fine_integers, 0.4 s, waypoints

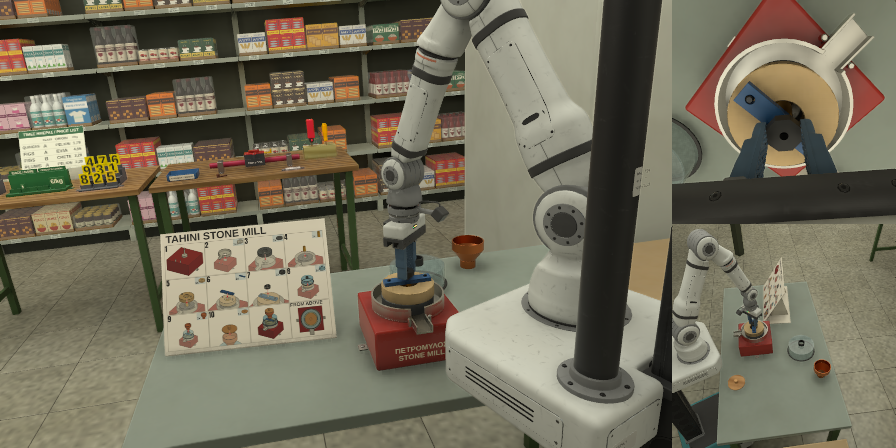R 422 70 180, 0 0 -100, -42 91 0, 30. Base. Camera -403 692 648, 83 -46 -32, -50 -86 -8
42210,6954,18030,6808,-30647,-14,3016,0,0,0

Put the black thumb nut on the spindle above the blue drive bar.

42269,7042,18021,9649,-29873,-8,4216,-12,0,-1
